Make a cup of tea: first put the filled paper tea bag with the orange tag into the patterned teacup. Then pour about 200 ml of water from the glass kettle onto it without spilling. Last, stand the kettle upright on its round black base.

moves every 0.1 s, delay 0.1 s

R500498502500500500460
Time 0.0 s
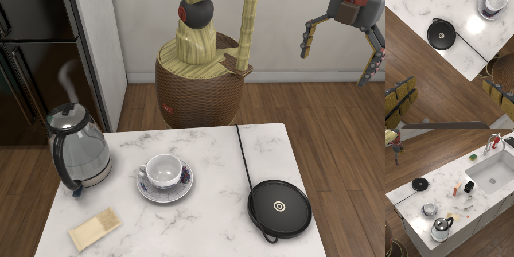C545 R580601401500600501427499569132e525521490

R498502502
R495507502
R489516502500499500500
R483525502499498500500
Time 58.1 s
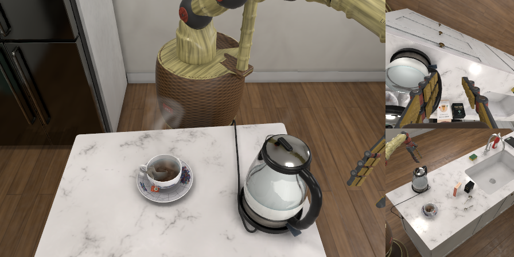C545 R596640346463589472546491412054e559566450

done
